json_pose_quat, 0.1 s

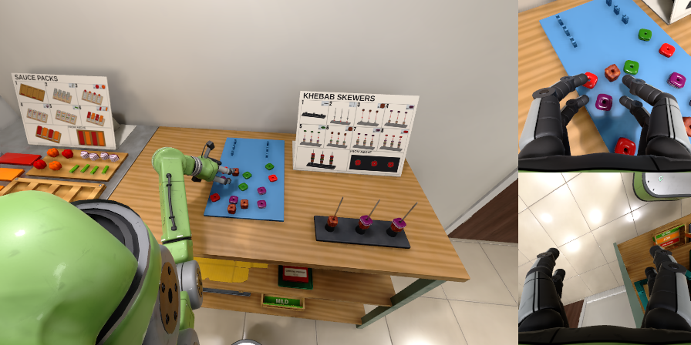R 369 -437 760, 0 0 -100, 0 100 0, 126, tips 18 -74 147, 18 74 147, -18 74 147, -18 -74 147. L 544 430 916, 70 -11 -71, -15 -99 0, 49, tips 18 33 147, 18 -32 146, -18 -33 147, -18 33 146. Base. Head 29 46. Camera 103 39 1502, 61 33 -72, 48 -88 0
{"right": {"position": [0.369, -0.437, 0.760], "rotation": [0.001, 0.000, -1.000, -0.001], "gripper": 0.126, "thumb": [0.018, -0.074, 0.147], "index": [0.018, 0.074, 0.147], "middle": [-0.018, 0.074, 0.147], "ring": [-0.018, -0.074, 0.147]}, "left": {"position": [0.544, 0.430, 0.916], "rotation": [0.032, 0.921, -0.071, 0.381], "gripper": 0.049, "thumb": [0.018, 0.033, 0.147], "index": [0.018, -0.032, 0.146], "middle": [-0.018, -0.033, 0.147], "ring": [-0.018, 0.033, 0.146]}, "base": [0.000, 0.000, 0.000], "head": [0.498, 0.801]}

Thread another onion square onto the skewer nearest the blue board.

{"right": {"position": [0.369, -0.438, 0.760]}, "left": {"position": [0.543, 0.432, 0.915], "rotation": [0.031, 0.922, -0.067, 0.380], "gripper": 0.050, "index": [0.018, -0.033, 0.146], "ring": [-0.018, 0.032, 0.146]}, "head": [0.496, 0.800]}
